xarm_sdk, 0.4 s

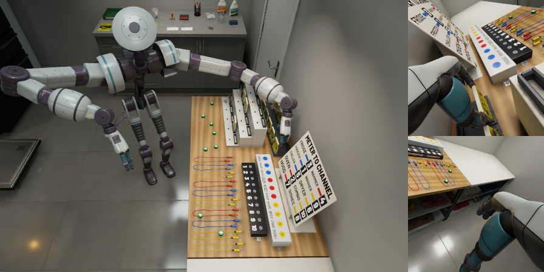R 579 -308 1097, 0 0 -100, 100 0 0, 119, tips 21 -14 152, 30 130 154, 6 130 155. L 815 611 960, -5 -12 -99, -89 46 -1, 44, tips 22 -13 153, 21 -102 154, 9 -54 88. Base. Camera 1521 -386 2194, -58 35 -73, 51 86 1
right.set_servo_cartesian([578.7, -307.8, 1097.2, 180.0, 0.0, 89.9])
right.set_gripper_position(850)
right.move_thumb(21.3, -13.6, 151.9)
right.move_index(30.0, 129.6, 153.6)
right.move_middle(5.7, 130.2, 154.5)
left.set_servo_cartesian([814.5, 610.5, 960.3, -179.2, -7.4, -117.5])
left.set_gripper_position(314)
left.move_thumb(21.6, -13.3, 153.3)
left.move_index(21.1, -101.7, 154.4)
left.move_middle(8.7, -53.8, 87.8)
base.move(0.0, 0.0, 0.0)

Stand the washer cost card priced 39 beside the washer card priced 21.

right.set_servo_cartesian([578.5, -307.8, 1097.1, 180.0, 0.0, 89.9])
left.set_servo_cartesian([814.5, 610.5, 965.0, -179.2, -7.4, -117.5])
left.set_gripper_position(207)
left.move_thumb(22.5, -32.8, 151.3)
left.move_index(23.2, -81.9, 152.5)
left.move_middle(8.7, -53.8, 81.8)
base.move(0.1, 0.0, 0.0)
